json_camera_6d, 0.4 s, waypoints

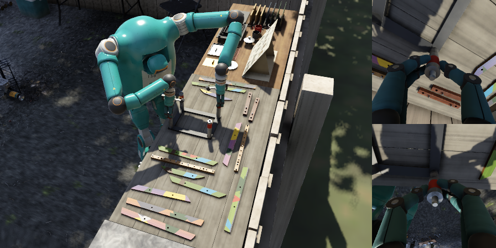R -90 -56 1956, -1 73 69, -23 67 -71, 14, tips 0 -17 145, 12 13 145, -12 15 146. L 194 -121 2011, 0 75 66, -10 -66 74, 14, tips 0 17 145, 12 -14 145, -12 -16 146. Base. Camera 2134, -2 -73 -69
{"right": {"position": [-0.090, -0.056, 1.956], "rotation": [0.973, 0.163, -0.164, -0.231, 0.665, -0.710], "gripper": 0.014, "thumb": [0.000, -0.017, 0.145], "index": [0.012, 0.013, 0.145], "middle": [-0.012, 0.015, 0.146]}, "left": {"position": [0.194, -0.121, 2.011], "rotation": [-0.995, 0.068, -0.079, -0.104, -0.659, 0.745], "gripper": 0.014, "thumb": [0.000, 0.017, 0.145], "index": [0.012, -0.014, 0.145], "middle": [-0.012, -0.016, 0.146]}, "base": [0.000, 0.000, 0.000]}

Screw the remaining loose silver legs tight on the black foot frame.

{"right": {"position": [-0.091, -0.056, 1.955], "rotation": [0.873, 0.339, -0.350, -0.487, 0.590, -0.644], "gripper": 0.000, "thumb": [0.000, 0.005, 0.135], "index": [0.012, 0.001, 0.140], "middle": [-0.012, 0.000, 0.139]}, "left": {"position": [0.195, -0.121, 2.011], "rotation": [-0.984, -0.118, 0.130, 0.175, -0.649, 0.740], "gripper": 0.000, "thumb": [0.000, -0.003, 0.136], "index": [0.012, -0.004, 0.141], "middle": [-0.012, -0.003, 0.142]}, "base": [0.000, 0.000, 0.000]}
